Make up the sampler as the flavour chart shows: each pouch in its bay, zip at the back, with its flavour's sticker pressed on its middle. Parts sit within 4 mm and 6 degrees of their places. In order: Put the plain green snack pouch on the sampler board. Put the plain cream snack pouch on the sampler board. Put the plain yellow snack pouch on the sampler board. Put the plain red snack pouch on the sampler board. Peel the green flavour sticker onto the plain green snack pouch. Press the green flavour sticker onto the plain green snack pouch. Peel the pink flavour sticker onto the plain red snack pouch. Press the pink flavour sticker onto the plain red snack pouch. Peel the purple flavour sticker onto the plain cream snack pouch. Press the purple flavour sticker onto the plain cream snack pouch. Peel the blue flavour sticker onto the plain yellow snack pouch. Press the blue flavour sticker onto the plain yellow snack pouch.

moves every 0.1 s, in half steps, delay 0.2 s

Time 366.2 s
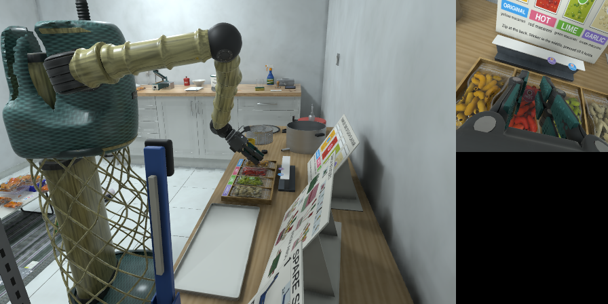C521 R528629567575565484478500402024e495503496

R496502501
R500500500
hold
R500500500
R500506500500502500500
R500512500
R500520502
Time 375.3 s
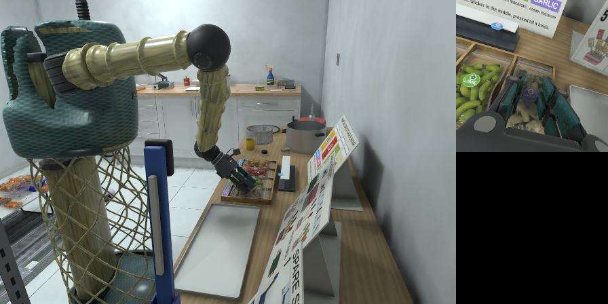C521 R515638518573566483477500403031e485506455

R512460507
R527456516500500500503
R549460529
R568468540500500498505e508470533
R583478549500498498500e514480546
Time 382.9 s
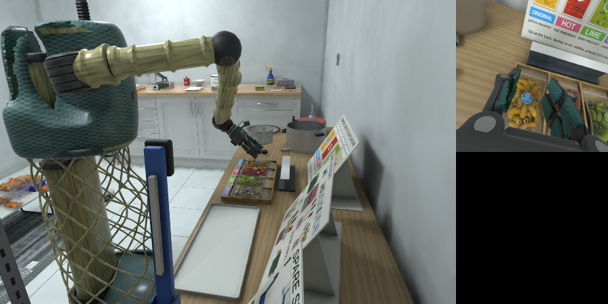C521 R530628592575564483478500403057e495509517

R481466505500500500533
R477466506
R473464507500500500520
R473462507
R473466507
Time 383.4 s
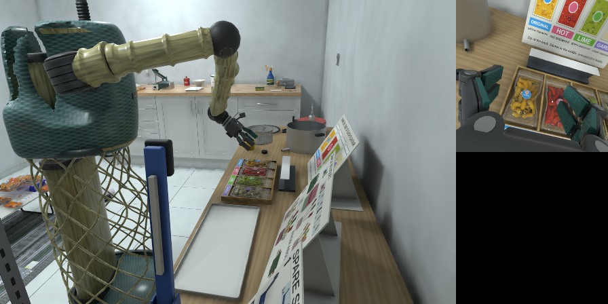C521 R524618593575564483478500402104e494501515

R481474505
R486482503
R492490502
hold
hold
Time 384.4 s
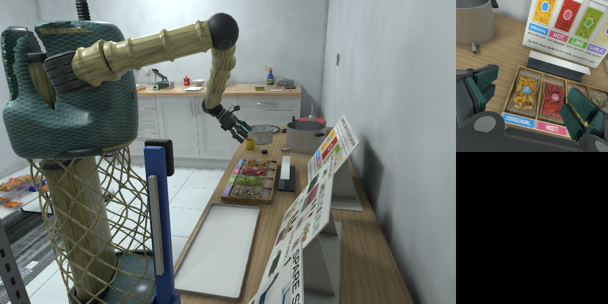C521 R519611595575564483478500403111e493495515

hold
hold
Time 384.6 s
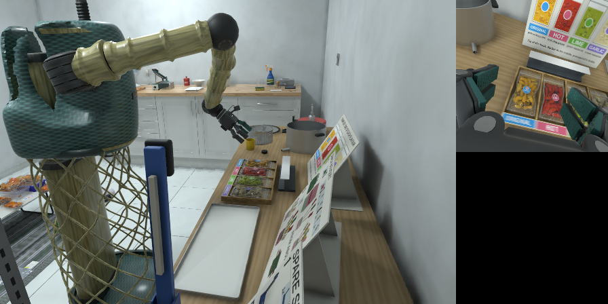C521 R519611595575564483478500403111e493495515

hold
hold
hold
hold
R500500500
done
